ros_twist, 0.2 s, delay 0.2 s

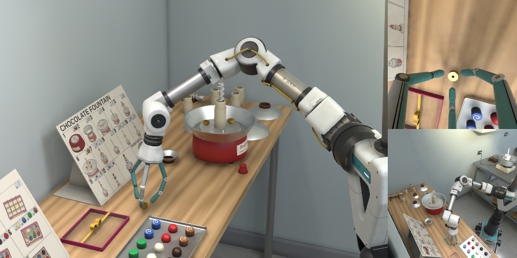R 635 -404 33, 17 4 -98, -66 75 -8, 43, tips 0 -28 199, 24 14 200, -24 14 200. Base. Camera 752 1331 1078, -15 -90 -42, -99 16 0

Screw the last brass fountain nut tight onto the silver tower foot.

twist: {linear: {x: -0.001, y: 0.001, z: -0.004}, angular: {x: 0.00, y: 0.00, z: 0.00}}
gripper: {position: 0.043}
thumb: {thumb_x: 0.000, thumb_y: 0.000, thumb_z: 0.000}
index: {index_x: 0.000, index_y: 0.000, index_z: 0.000}
middle: {middle_x: 0.000, middle_y: 0.000, middle_z: 0.000}
cmd_vel: {linear: {x: 0.000, y: 0.000}, angular: {z: 0.00}}
